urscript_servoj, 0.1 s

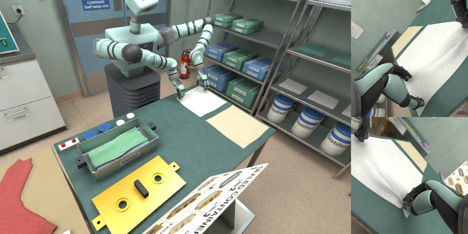R joints 116 25 -100 107 -147 89 -89, 472 60 855, 1 0 -100, 100 -1 1, 0, tips 13 35 103, 18 45 105, 4 44 104. L joints 111 87 -115 134 59 -61 108, 473 255 863, 1 0 -100, -100 1 -1, 55, tips 13 -5 104, 18 -72 105, 3 -73 105. Torso joints 171. Base. Camera 1172 -620 1517, -56 52 -65, 64 76 6
servoj([2.0305, 0.4356, -1.7517, 1.8696, -2.5621, 1.5573, -1.5571]) # right
rq_move(255) # right
set_thumb([0.013, 0.035, 0.103]) # right
set_index([0.018, 0.045, 0.105]) # right
set_middle([0.004, 0.044, 0.104]) # right
servoj([1.9369, 1.5201, -2.0076, 2.3469, 1.0325, -1.0687, 1.8829]) # left
rq_move(81) # left
set_thumb([0.013, -0.005, 0.104]) # left
set_index([0.018, -0.072, 0.105]) # left
set_middle([0.003, -0.073, 0.105]) # left
set_torso([0.171])
set_base([0.000, 0.000, 0.0000])

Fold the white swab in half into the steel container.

servoj([2.0276, 0.4321, -1.7529, 1.8664, -2.5630, 1.5553, -1.5569]) # right
set_thumb([0.015, 0.046, 0.099]) # right
set_index([0.017, 0.036, 0.101]) # right
set_middle([0.004, 0.041, 0.102]) # right
servoj([1.9365, 1.5204, -2.0075, 2.3458, 1.0325, -1.0669, 1.8815]) # left
rq_move(84) # left
set_index([0.017, -0.072, 0.105]) # left
set_base([0.000, 0.000, 0.0001])
